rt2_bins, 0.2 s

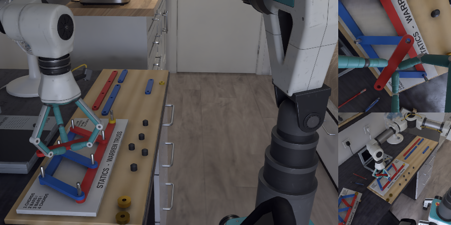R 587 72 70, 0 0 -100, -29 96 0, 20, tips 0 -21 167, 11 8 166, -11 8 166. Base. Camera 495 778 513, -16 -88 -44, -98 18 0

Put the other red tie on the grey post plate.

0 129 132 122 129 129 126 248 128 128 128 128 128 128 128 128 128 128 128 128
